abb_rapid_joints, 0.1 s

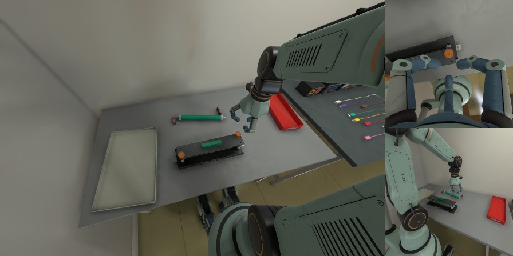R joints 17 -11 123 5 57 116, 299 -85 165, 0 1 -100, -70 -71 -1, 34, tips 0 -25 132, 21 13 133, -21 12 132. Torso joints 153. Base. Head -14 56. Camera 51 193 591, 54 -14 -83, -24 -97 0
MoveAbsJ [17.0,-11.0,123.1,4.7,57.2,115.5], vmax, fine, tool0;
g_MoveTo 33.7;
Set_thumb [0.0,-25.3,132.4];
Set_index [21.2,12.6,132.6];
Set_middle [-21.3,12.4,132.3];
Set_torso [152.6];
Set_base [0.0,0.0,0.0];
Set_head [-14.1,56.0];

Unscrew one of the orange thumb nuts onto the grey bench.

MoveAbsJ [16.3,-8.9,126.7,4.2,51.4,116.2], vmax, fine, tool0;
g_MoveTo 34.3;
Set_index [21.6,12.8,133.2];
Set_middle [-22.1,12.9,132.0];
Set_base [-0.2,0.1,0.0];
